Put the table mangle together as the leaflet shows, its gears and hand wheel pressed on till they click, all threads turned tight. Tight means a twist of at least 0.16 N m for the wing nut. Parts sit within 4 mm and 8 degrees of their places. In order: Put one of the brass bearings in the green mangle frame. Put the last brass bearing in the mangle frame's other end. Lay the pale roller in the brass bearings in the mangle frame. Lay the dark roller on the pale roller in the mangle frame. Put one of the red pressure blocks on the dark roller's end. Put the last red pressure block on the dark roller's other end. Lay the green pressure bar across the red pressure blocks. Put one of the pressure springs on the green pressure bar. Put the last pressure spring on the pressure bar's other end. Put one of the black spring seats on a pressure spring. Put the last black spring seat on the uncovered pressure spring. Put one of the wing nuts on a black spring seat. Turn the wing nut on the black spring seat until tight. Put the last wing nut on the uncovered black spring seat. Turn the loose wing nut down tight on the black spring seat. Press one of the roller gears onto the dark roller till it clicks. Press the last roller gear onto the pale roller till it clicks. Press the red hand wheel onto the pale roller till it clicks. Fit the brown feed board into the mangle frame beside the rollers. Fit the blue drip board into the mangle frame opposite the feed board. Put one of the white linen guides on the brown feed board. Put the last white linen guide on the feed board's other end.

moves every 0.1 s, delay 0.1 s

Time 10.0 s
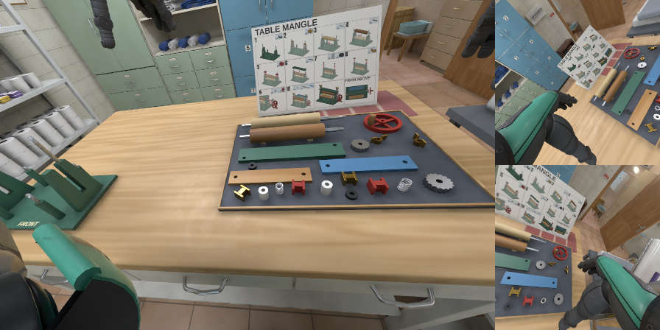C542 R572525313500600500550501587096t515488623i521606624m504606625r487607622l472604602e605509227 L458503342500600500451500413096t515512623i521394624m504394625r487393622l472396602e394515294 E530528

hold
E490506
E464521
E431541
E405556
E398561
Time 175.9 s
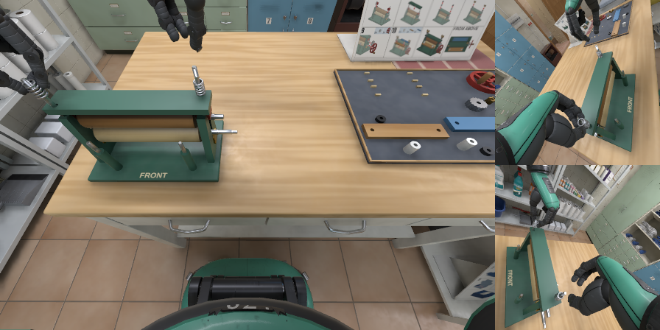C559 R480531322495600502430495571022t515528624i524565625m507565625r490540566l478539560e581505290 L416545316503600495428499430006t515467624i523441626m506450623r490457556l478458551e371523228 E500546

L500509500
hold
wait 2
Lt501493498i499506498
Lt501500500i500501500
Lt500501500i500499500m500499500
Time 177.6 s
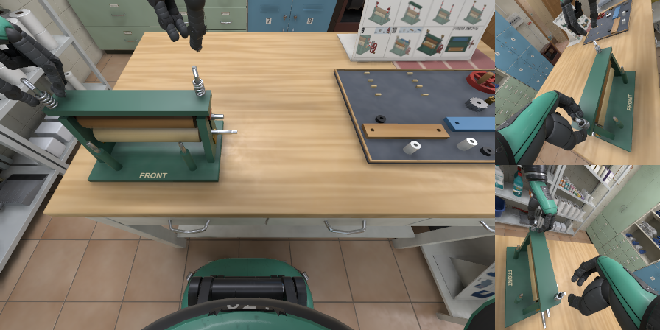C559 R480531322495600502430495571022t515528624i524565625m507565625r490540566l478539560e581505290 L416550316503600495428499430022t515472625i523434626m506435625r490459563l479461557e371522226 E500546

L500481500r500500502
L500470499r500500502
L500464499l500500501
L500466499
L500473500
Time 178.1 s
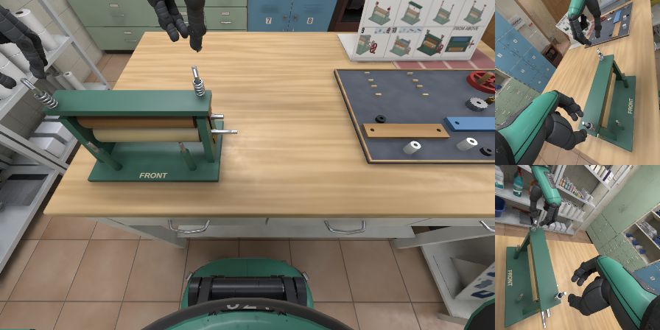C559 R480531322495600502430495571022t515528624i524565625m507565625r490540566l478539560e581505290 L416539316503600496429499430023t515472625i523434626m506435625r490460566l479461559e371523230 E500546

L500483500
L500492500
hold
hold
hold
Rt500499501i500502501m500499500
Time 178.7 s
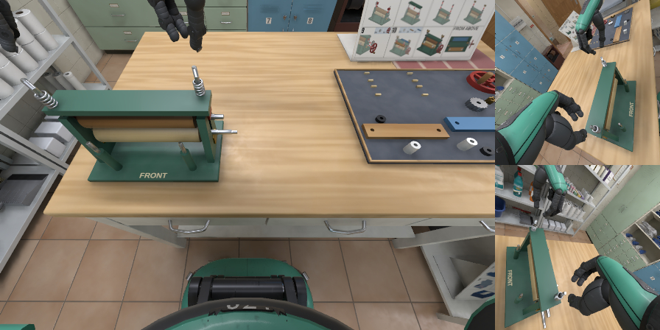C559 R480531322495600502430495571022t515528624i524565625m507565625r490540566l478539560e581505290 L416531316503600495429499430023t515472625i523434626m506435625r490459566l478461560e372524235 E500546

Rt500491502i499512503m499492494
Rt499477502i497526502m498479476
Rt500466499i494533498m499479459
Rt501469497i495528496m500488462
Ri494516496m501499475
Rt500492498m501501489
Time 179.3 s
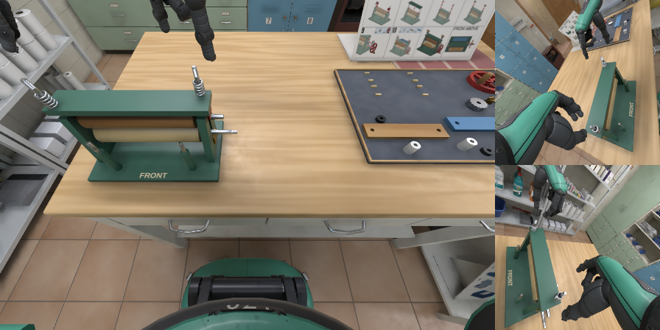C559 R480531322495600502430495571060t515496625i519599626m505542586r490540566l478539560e581505290 L416531316503600495428499430023t515472625i523434626m506435625r490459566l478461560e372524235 E500546

hold
Rm500500497
R507501500500503500500t500505501i500495501
R520505500500507500500t500511501i500490501m500500499
R534509499500512500500t500512501i500489500
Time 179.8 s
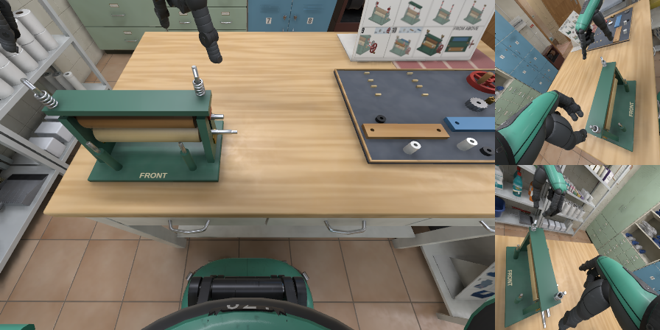C559 R481531322495600502431495572068t515489623i515601625m506544574r490540566l478539560e582505290 L416531316503600495428499430023t515472625i523434626m506435625r490459566l478461560e372524235 E500546

R546512499500516500500t500511499 L501499499
R551514499499518500500t500510494i500492491e538505479
R553515500499519499500t500512486i500489483
R553515500499520499500t501511484i501489484
R553515500499520499500t501509488i501491490
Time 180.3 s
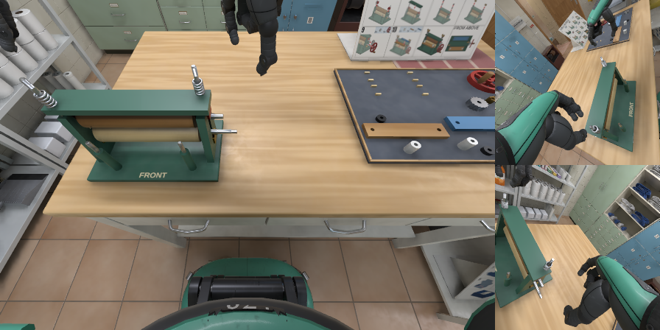C559 R504537321496600503454495589039t516509619i515583618m506544574r490540566l478539560e599508281 L416531315503600495429499430023t515472625i523434626m506435625r490459566l478461560e372524234 E500546

R554515500499519499500i500497497
R554515499499519499500i500497499e529509469
R554515499500519499500t500505499i500496500e526509467
R553515500500520499500t500502499i501497499l501500499e525512467
R553515500499520499500i500498500l501500500e521513468
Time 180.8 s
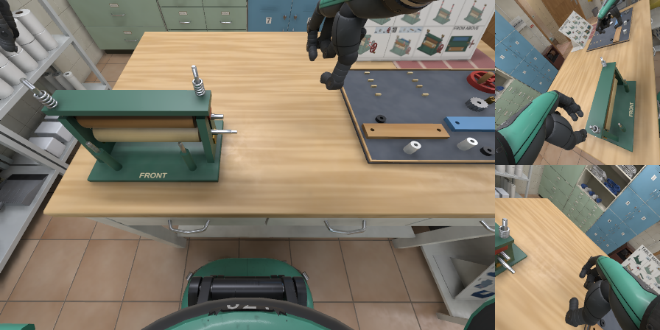C559 R532545321497600504487496599025t516519607i516574608m506544574r490540566l478539560e616514265 L416531316503600495428499430023t515472625i523434626m506435625r490459566l478461560e372524234 E500546

R553515500499519499500i500499500e519513467
R553515499499519499500t500503499i500496499m500500498r500500499l500500499e517512466
R553515499499519500500t500501500i500499500m500500501r500500501l499500500
R553514498499520500500t500502500i500497499m500500499r500500499l500500499
R553515497499520499500i499502501m500500501r500500501l500500501
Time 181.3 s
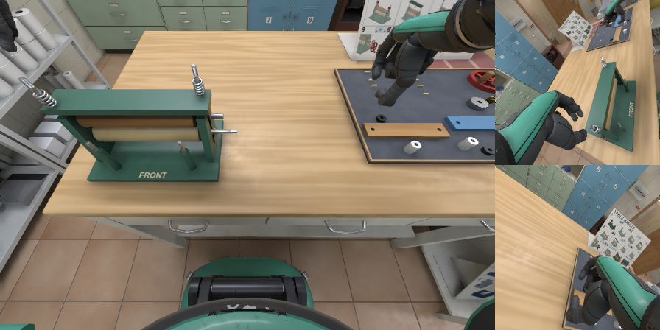C560 R557553320499600503519497598021t516521606i517570607m506544573r490540565l479539559e625521247 L416531315503600495429499430023t515472625i523434626m506435625r490459566l478461560e372524234 E500546

R553515497499519499500i500502501
R553514496500519500500
R553515495500519500500
R554515495499520499500
R554515495499520499500
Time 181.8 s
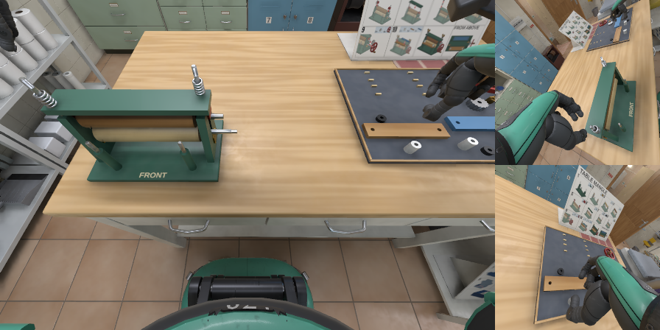C559 R588561318499600502555499584020t516523606i517572608m506544574r490540566l478539560e628526230 L416531315503600495428499430023t515472625i523434626m506435625r490459566l478461560e372524234 E500546

R553515495499519500500
R552515495500519500500
R553514495500519500500
R553515494499519500500e500503491
R553515494499520500500e501504494
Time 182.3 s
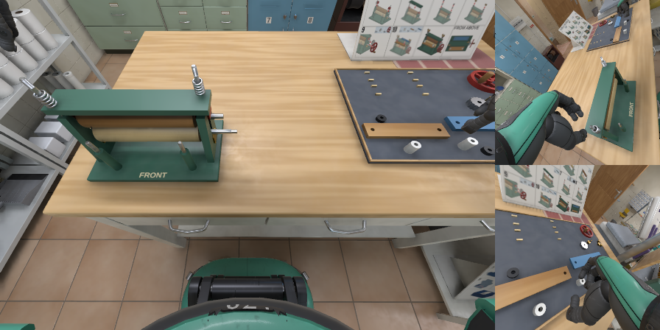C559 R617569315499600501581500559020t516523606i517572608m506544574r490540566l478539560e628527220 L416531315503600495428499430023t515472625i523434626m506435625r490459566l478461560e372524234 E500546

R551514495500519499500
R547512495500517499500
R539511496500514500500
R529508498500511500500
R517505499500506499500
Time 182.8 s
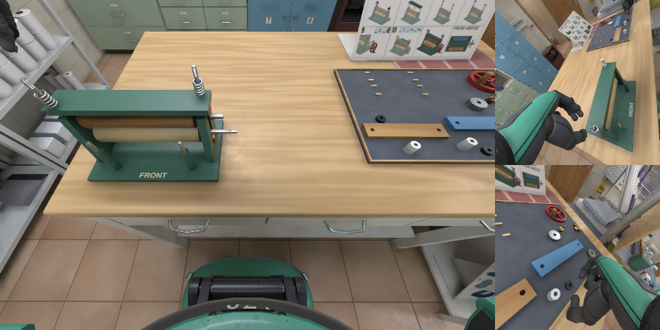C559 R642577312499600500595501531020t516523606i517572608m506544574r490540566l478539560e628528218 L416531316503600495428499430023t515472625i523434626m506435625r490459566l478461560e372524235 E500546

R507502499500503499500
hold
hold
hold
hold
R500511500500499500500
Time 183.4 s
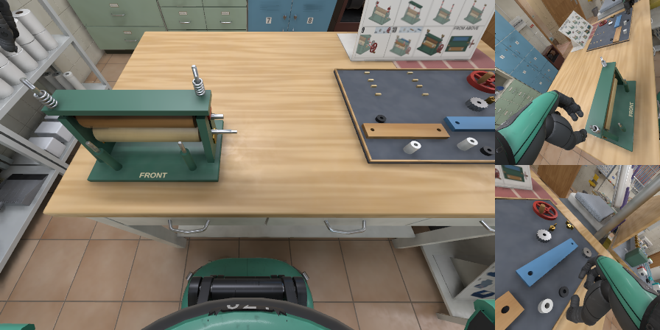C559 R647578311500600500597500525020t516523606i517572608m506544574r490540566l478539560e628528219 L416531315503600495428499430023t515472625i523434626m506435625r490459566l478461560e372524234 E500546

R501522500499499499500
R501526500
R500525501
R500522500
R500518500
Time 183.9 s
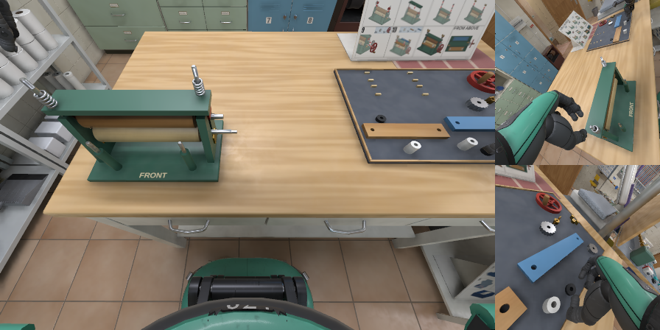C559 R647588311501600499597499526020t516523606i517572608m506544574r490540566l478539560e628528220 L416531315503600495428499430023t515472625i523434626m506435625r490459566l478461560e372524234 E500546

R500510500
hold
hold
Rt501502501i500497500
Rt501504500i500495500
hold
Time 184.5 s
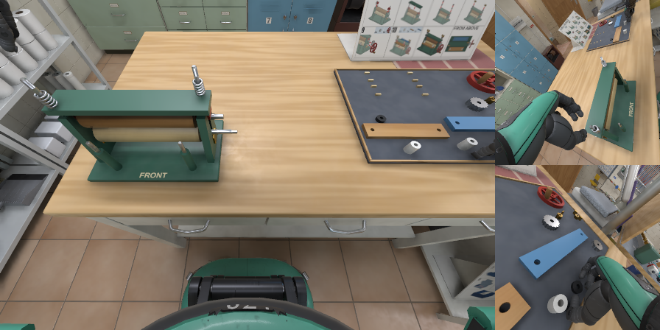C559 R647593312501600500597499526020t517523606i517571608m506544574r490540566l478539560e628528221 L416531316503600495428499430023t515472625i523434626m506435625r490459566l478461560e372524234 E500546

Rt500503500i500495500
Rt500502500i501495500
Rt500502500
Rt500502500i500495500
Rt500499500i500499500
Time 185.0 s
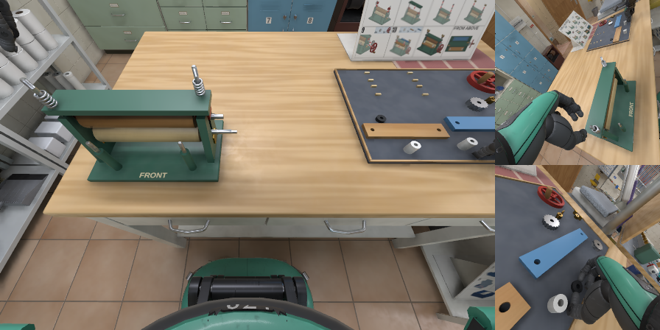C559 R647593311501600499597499526012t517527606i518564607m506544574r490540566l478539560e628528221 L416531316503600495428499430023t515472625i523434626m506435625r490459566l478461560e372524234 E500546

Rt500501499i500498499m500500499r500500499l501500499
Rt501504498i501496498m500500497r500500497l501500497
R500498500t501506498i501495498
R500487500t500506498i501494498m500500497r500500497l501500497
R500474500m500500497r500500497l501500497
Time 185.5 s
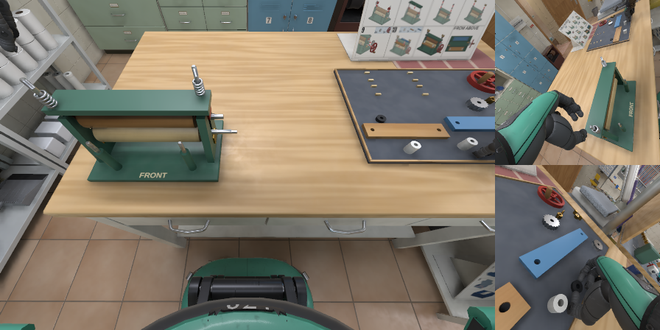C559 R647593311501600499597499526010t518529606i518563607m506544572r490540564l479539558e628528221 L416531315503600495428499430023t515472625i523434626m506435625r490459566l478461560e372524234 E500546

R497462500500499500500i501493498m500500497r500500497
R491456500500496500500m500500497r500500497l500500498e501501495
R474463502500490500500i501493497m500500497r500500497l500500498e500503495
R457474503500485500500
R447482504500481500500m500500497r500501498l500501498
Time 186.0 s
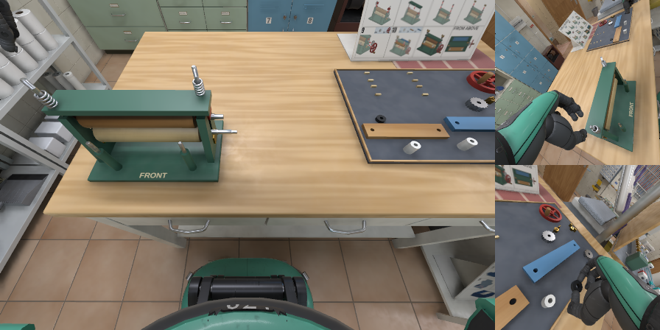C559 R642575312501600500595499532009t518530606i518563608m506544567r490540560l479539554e628528219 L416531316503600495428499430023t515472625i523434626m506435625r490459566l478461560e372524235 E500546

R444484505500480500500
R444486505500480500500
R444486505499480500500m500501498r500501499l500501499
R444486504499480500500
R444485505500480501500
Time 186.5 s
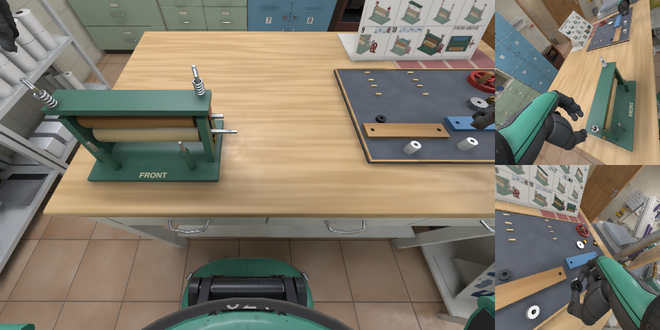C559 R613566315502600500578499563009t518530606i518563608m506544564r490541558l479540552e628527221 L416531315503600495428499430023t515472625i523434626m506435625r490459566l478461560e372524235 E500546

R444485505500479501500r499501499l500501499
R444485505500479501500
R444485504500480500500
R444485504500480500500r500502499
R445486503500480501500e494489533
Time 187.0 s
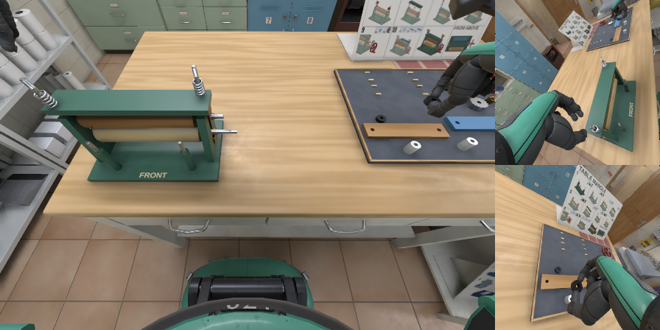C559 R584559318502600501550499587009t518530606i518563608m506545563r490542556l478542551e628525233 L416531315503600495428499430023t515472625i523434626m506435625r490459566l478461560e372524235 E500546

R445486503500480501500e492486533
R445485502500480501500e488485535
R445486502499480500500e485486538
R445484502500480500500e483486537
R444485501500480501500e481485535
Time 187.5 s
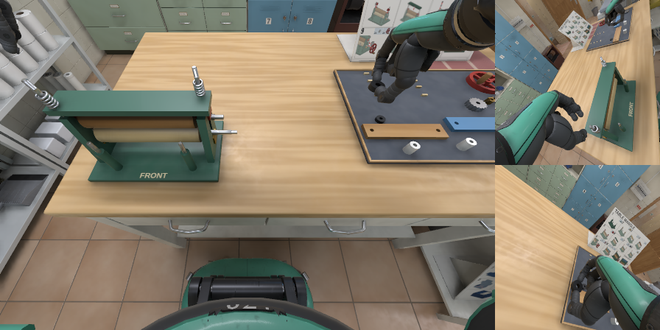C559 R555552320502600500516500599009t518530606i518563608m506545563r490543556l478542551e623519252 L416531316503600495428499430023t515472625i523434626m506435625r490459566l478461560e372524235 E500546

R444485500500480501500
R445484501500480501500
R445485501500480501500
R445486501500480501500
R445485501501480501500e467488529
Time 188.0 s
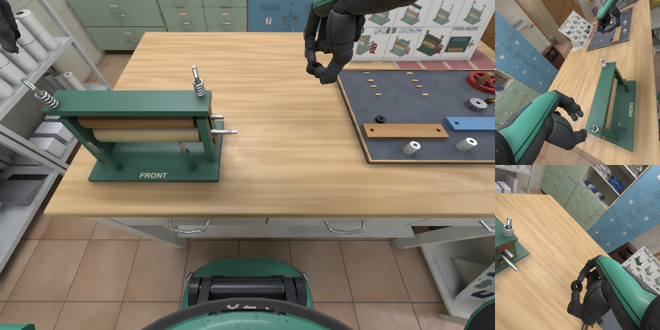C559 R525543320501600500479500598009t518530606i518563608m506545563r490543556l478542551e610512271 L416531316503600495428499430023t515472625i523434626m506435625r490459566l478461560e372524235 E500546

R445485501500480501500e466487526
R445485501500480500500
R445485501500481501500
R448486501501482501500
R454487501501483501500
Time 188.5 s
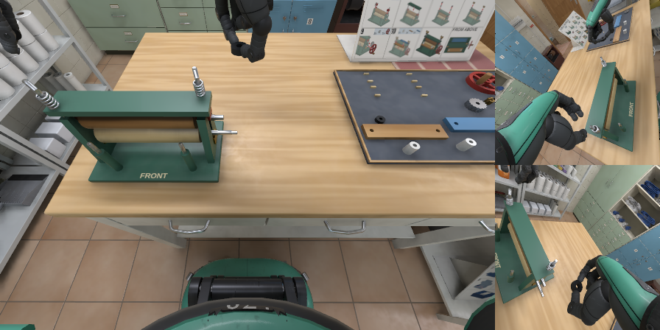C559 R496536321501600500446500584009t518530606i518563608m506545563r490543556l478542551e591506286 L416531316503600495428499430023t515472625i523434626m506435625r490459566l478461560e372524235 E500546

R465490501500487501500e474495510
R476493501500491501500
R488496501
hold
Rt499504498i502492496
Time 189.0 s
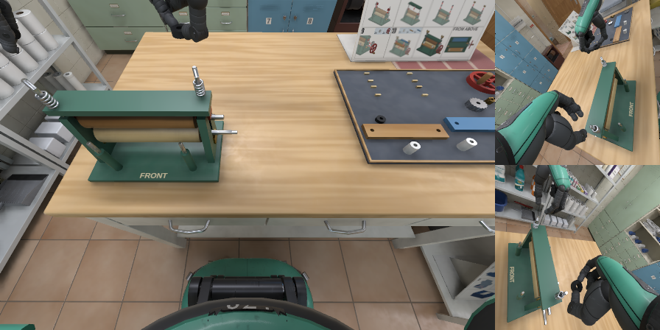C559 R479531322501600500429500571009t518530606i518563608m506545563r490543556l478542551e578504291 L416531316503600495428499430023t515472625i523434626m506435625r490459566l478461560e372524234 E500546

hold
R500502500
R502512500501499499500
R503522501502499498500
R504525502502500499500
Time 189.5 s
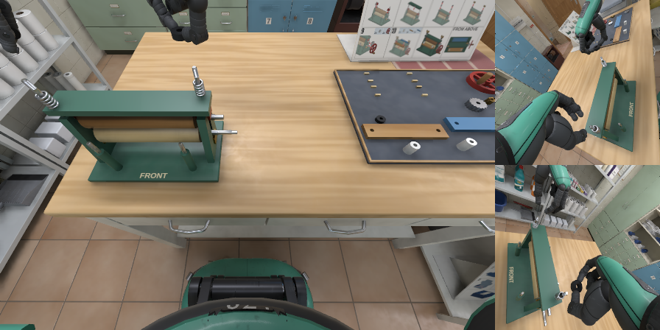C559 R479533322501600501429500571009t518530606i518563608m506545563r490543556l478542551e578505291 L416531316503600495428499430023t515472625i523434626m506435625r490459566l478461560e372524234 E500546

R503521501502501499500
R502512500
hold
R500500500
hold
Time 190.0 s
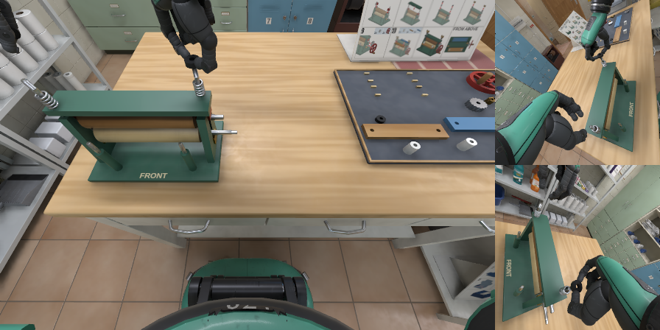C559 R481542322503600504430499571009t518530606i518563608m506545563r490543556l478542551e580508292 L416531316503600495428499430023t515472625i523434626m506435625r490459566l478461560e372524234 E500546

R500500500
R500502500501500499500
R500505499
R500506499
R500506500
hold
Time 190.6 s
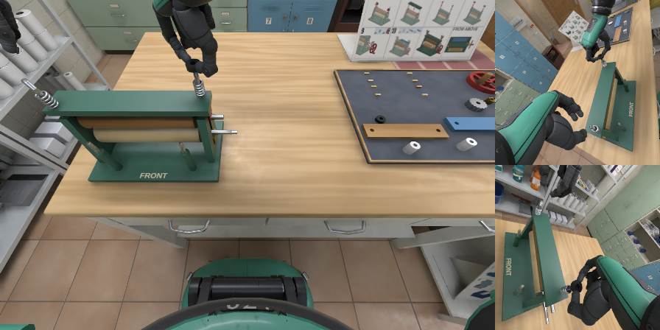C559 R481544322503600505430499571009t518530606i518563608m506545563r490543556l478542551e580509292 L416531316503600495428499430023t515472625i523434626m506435625r490459566l478461560e372524234 E500546

R500501500
hold
hold
R500505499
R500510499
R500511500
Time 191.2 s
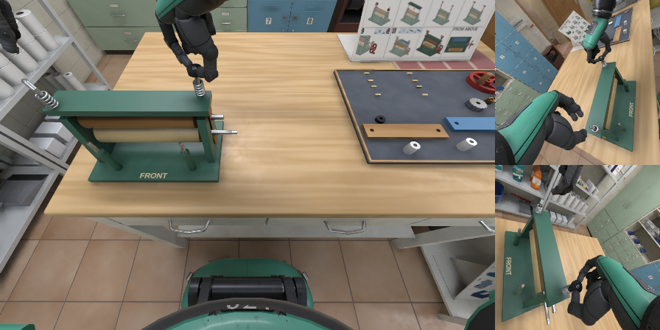C559 R480546322503600505429499571009t518530606i518563608m506545563r490543556l478542551e580510292 L416531316503600495428499430023t515472625i523434626m506435625r490459566l478461560e372524234 E500546

R501509501
R501505500
hold
hold
Rt499502499i500496498
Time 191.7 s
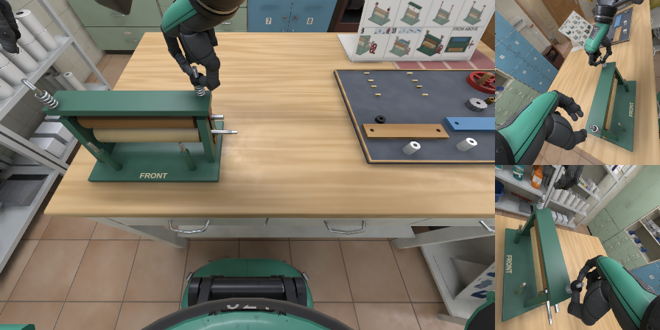C559 R481549322503600505430499571009t518530606i518563608m506545563r490543556l478542551e581512293 L416531316503600495428499430023t515472625i523434626m506435625r490459566l478461560e372524234 E500546

Rt501500500i500499500
Rt500499500i500501500
Rt500498500i500502500
Rt499497500i500502500
Rt499497500i500503500
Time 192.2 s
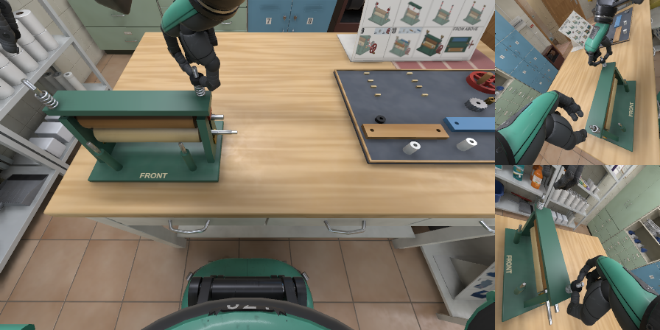C559 R481549322503600505430499571012t518528607i518565608m506545563r490543556l478542551e581511293 L416531316503600495428499430023t515472625i523434626m506435625r490459566l478461560e372524234 E500546

Rt499495500i499505500m500499504r500498504l500499503
Rt499497500m500498507r500499503
Rm500499509r500498507l501498506
Rr500499504l500499504
R500493500m500501504r500500504l500500503e498494499
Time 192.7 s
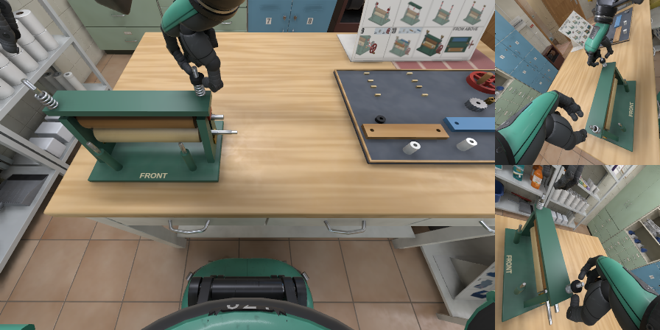C559 R481549322503600505430499571018t517523607i517570608m506543571r490541561l478540555e581511293 L416531316503600495428499430023t515472625i523434626m506435625r490459566l478461560e372524234 E500546

R500481500m500500502r500500502l500500502e498489498
R500470499m500500502r500500502e497485497
R500464499i500500499
R500465499r500500502l501500501
R500473499500499499500r500499501
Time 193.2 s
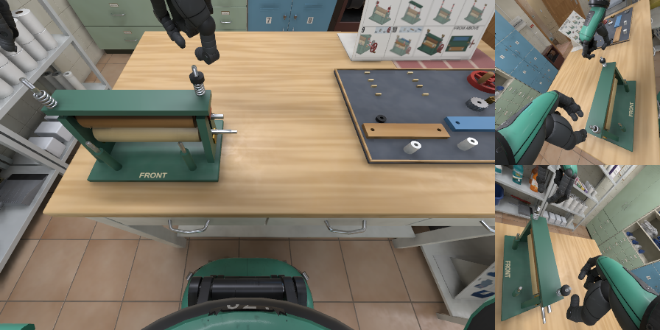C559 R481536322503600505430499571018t516523607i517570608m506543574r490541564l478540558e580506291 L416531315503600495429499430023t515472625i523434626m506435625r490459566l478461560e372524234 E500546

R500483500r500499501
R500493500500500500500l500499501
hold
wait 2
Lt500504501i500494501m499504498
Lt500516502i498481502m499515486
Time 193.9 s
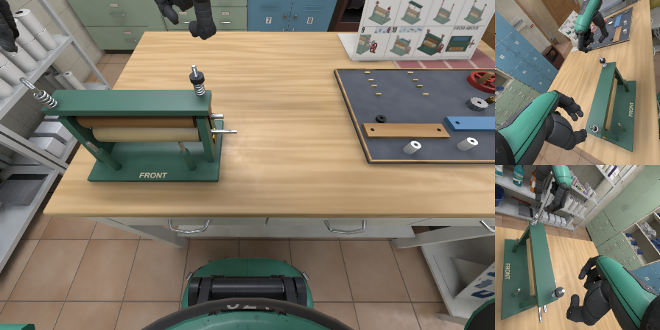C559 R481530322504600505429499571018t516523607i517570607m506543574r490540566l478539560e578503291 L416531315503600495428499430023t515472625i523434626m506435625r490459566l478461560e372524234 E500546

Lt500530501i497468501m499523466
Lt500534498i493468497m500518460
Lt501525496i494479495m501507468
Li495491497
Lm501500494
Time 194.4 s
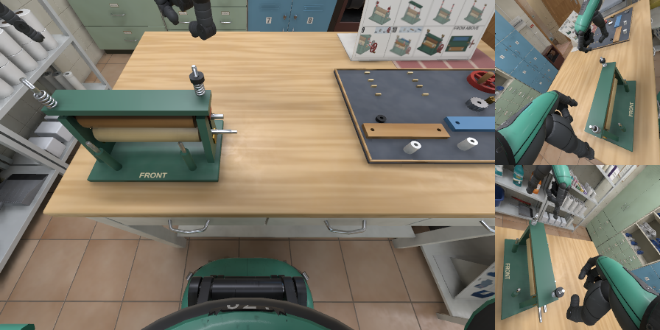C559 R481530322504600505429499571018t516523607i517570607m506543574r490540566l478539560e578503291 L416531315503600495428499430063t515507625i517399626m506458583r490459566l478461560e372524234 E500546

Lm500499496
Lt500501500
hold
Lm500500499
R502499500 L502500500500501500500t500492502i500503501
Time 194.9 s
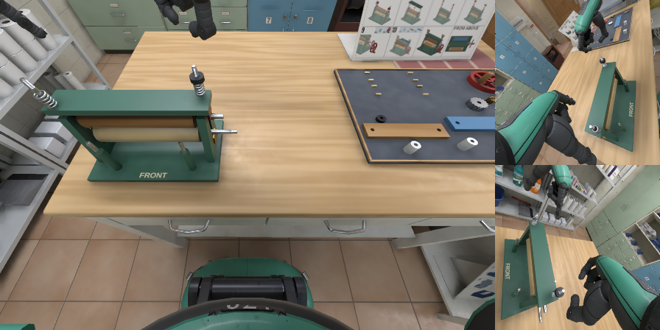C559 R481530322504600505429499571018t516523607i517570607m506543574r490540566l478539560e578503291 L416531315503600495428499430072t515513623i515395624m506457575r490459566l478461560e372524234 E500546

R512498500500503500500 L514499503500503501500t500488501i500508501
R525497500499507500500 L528499507500506501500t500489501i500512501
R539496501499511501500e530498486 L541499510500509501500t500490499i500511500
R548495501499514501500 L550498512501511500500t500491495e510504540
R552494500499515501500 L554498512501512500500t500488488i500507491e514504544
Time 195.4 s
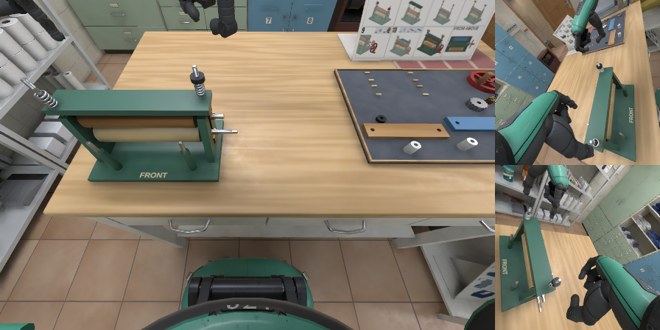C559 R490530322503600504436499577018t516523607i517570607m506543574r490540566l479539560e586503288 L426531318502600495423498436052t515500624i515408626m506457575r490459566l478461560e374525243 E500546

R552494500499515501500 L555498512501512500500t500489484i500511483e518502545
R551495500499515501500 L554499513501512500500t501491487i501511484
R551494500499515501500 L554498513501512500500t500493493i501509490
R552495500499515501500 L554499513501512500500t500497497i500503497
R552494500499514501500 L554498513501512500500t500495499i500503499
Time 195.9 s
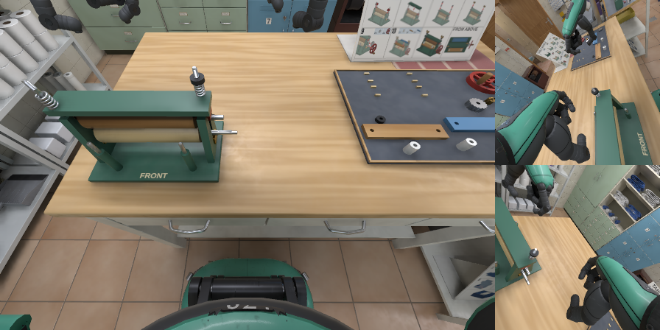C559 R517527322501600502459499591018t516523607i517570607m506543574r490540566l479539560e604505276 L455530325501600496411499455028t516483607i516423608m506457575r490459566l478461560e384527268 E500546

R547495500499513500500 L554499512501512499500t500499499e534496536
R541495500499512500500 L555499512502512499500t500497499i500504499m500500498r500500499l501500499e535494532
R531496500499509500500 L554502513502512499500t501498500i501503500m500499500r500500501l501500500
R522497500499506500500 L553506513501512499500t500499500i500503499m500500499r500500499
R511499500 L552511513501511499500t500501500i500500501m500500501r500500501
